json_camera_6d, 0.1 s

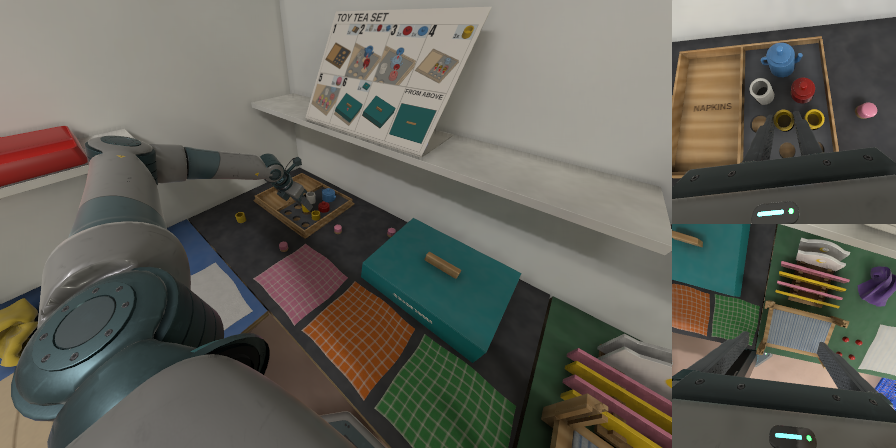R 474 177 157, 0 74 67, 79 41 -46, 128. L -126 -79 931, 31 38 87, 78 42 -46, 35. Base. Head 38 42. Camera 1385, 0 -74 -67
{"right": {"position": [0.474, 0.177, 0.157], "rotation": [0.616, -0.528, 0.585, 0.788, 0.413, -0.457], "gripper": 0.128}, "left": {"position": [-0.126, -0.079, 0.931], "rotation": [0.540, -0.826, 0.163, 0.781, 0.420, -0.463], "gripper": 0.035}, "base": [0.000, 0.000, 0.000], "head": [0.663, 0.733]}

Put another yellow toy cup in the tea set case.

{"right": {"position": [0.474, 0.177, 0.157], "rotation": [0.615, -0.529, 0.584, 0.788, 0.413, -0.456], "gripper": 0.128}, "left": {"position": [-0.126, -0.075, 0.934], "rotation": [0.540, -0.824, 0.170, 0.781, 0.416, -0.467], "gripper": 0.031}, "base": [0.000, 0.000, 0.000], "head": [0.661, 0.733]}
